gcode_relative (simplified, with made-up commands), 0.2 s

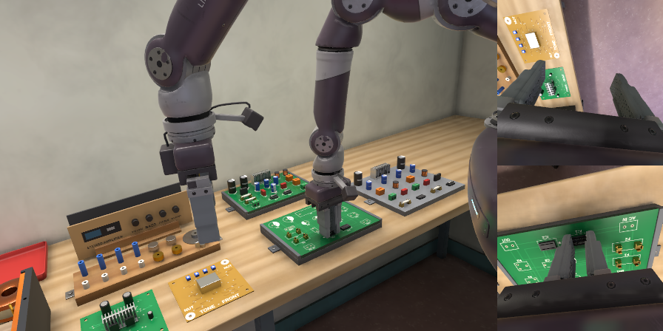R 405 -152 27, 0 0 -100, 56 83 0, 19. L 494 179 234, 0 0 -100, -59 81 0, 94. Base. Camera 205 538 482, 47 -81 -36, -88 -46 -11

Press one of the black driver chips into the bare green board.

T1 G91 G1 X0.2 Y0.0 Z2.9 A0.0 B0.0 C0.0 S34.2
T2 G91 G1 X0.4 Y-0.1 Z-0.2
